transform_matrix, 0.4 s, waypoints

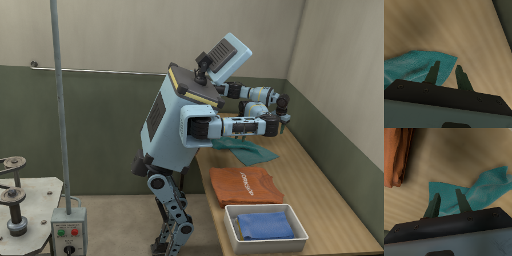R 376 47 957, -1 0 -100, -63 78 0, 38. L 656 128 962, 8 0 -100, 57 -82 5, 39. Base. Camera -372 -1668 1981, 22 85 -47, 97 -20 11
right matrix: -0.778 -0.628 -0.007 0.376 -0.628 0.778 0.000 0.047 0.006 0.004 -1.000 0.957; gripper: 0.038
left matrix: 0.817 0.570 0.080 0.656 0.572 -0.820 -0.004 0.128 0.064 0.049 -0.997 0.962; gripper: 0.039
base: 0.000 0.000 0.000

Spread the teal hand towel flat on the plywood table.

right matrix: -0.890 -0.457 -0.008 0.409 -0.457 0.890 0.001 0.031 0.007 0.004 -1.000 0.911
left matrix: 0.854 0.518 0.038 0.647 0.519 -0.855 -0.004 0.110 0.030 0.023 -0.999 0.914
